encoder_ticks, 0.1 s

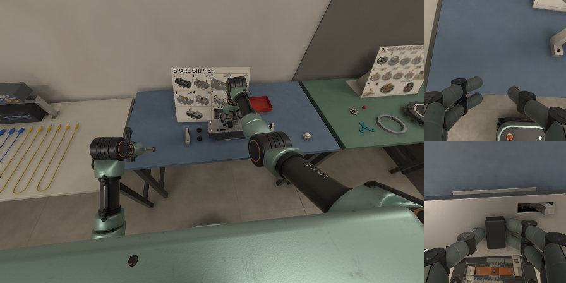R joints 49 -8 43 -5 -92 -84, 646 -157 892, 0 0 -100, 0 100 0, 26, tips 0 -22 146, 12 21 147, -12 21 147. L joints -3 8 125 7 -93 94, 482 260 947, 48 0 -88, 0 -100 0, 31, tips 0 24 145, 12 -24 146, -12 -24 146. Torso joints 781. Base. Camera 124 -6 1530, 54 -5 -84, -10 -100 0
2604,1957,2539,1988,999,1090,26,0,-22,146,12,21,147,-12,21,147,2017,2135,3471,2122,985,3122,31,0,24,145,12,-24,146,-12,-24,146,781,0,0,2048

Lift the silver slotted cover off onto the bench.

2606,1956,2538,1988,999,1092,19,0,-17,145,12,18,146,-12,17,146,2017,2135,3471,2122,985,3122,31,0,24,145,12,-24,146,-12,-24,146,781,0,0,2048
